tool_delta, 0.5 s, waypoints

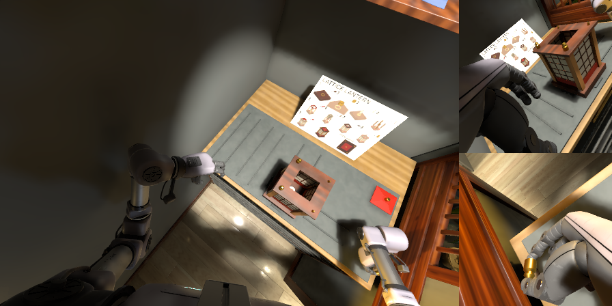R 640 817 -224, 65 49 -58, -70 69 -20, 10, tips 15 29 125, 22 64 126, 5 45 64, -12 43 57, -28 40 52. L -66 556 124, 17 98 -7, -91 13 -40, 63, tips 15 -7 124, 24 -86 126, 5 -86 126, -11 -40 66, -27 -38 59. Base. Camera 879, 0 93 36, 100 0 0

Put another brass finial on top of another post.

R498498483512536580490t502510497i499489497m500500499r500500499l500500499 L500500500500500500501t500501500i500500500m500500500r500500500l500500500 B500500500
